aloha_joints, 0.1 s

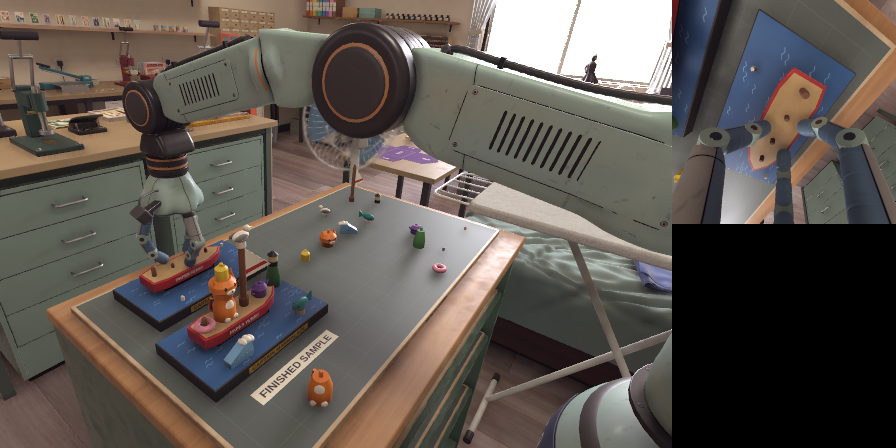R joints -7 67 36 -1 72 6, 689 81 72, 0 0 -100, 100 2 0, 36, tips 0 -26 146, 23 13 146, -23 13 146. Torso joints 314. Base. Camera 136 399 433, 52 -73 -44, -80 -60 6
[-0.116, 1.174, 0.627, -0.012, 1.264, 0.102, 0.25, 0.000, -0.026, 0.146, 0.023, 0.013, 0.146, -0.023, 0.013, 0.146, 0.314, 0.000, 0.000, 0.000]

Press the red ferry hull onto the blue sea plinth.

[-0.115, 1.209, 0.590, -0.012, 1.274, 0.101, 0.10, 0.000, -0.017, 0.142, 0.011, 0.007, 0.141, -0.011, 0.006, 0.141, 0.313, 0.000, 0.000, 0.000]
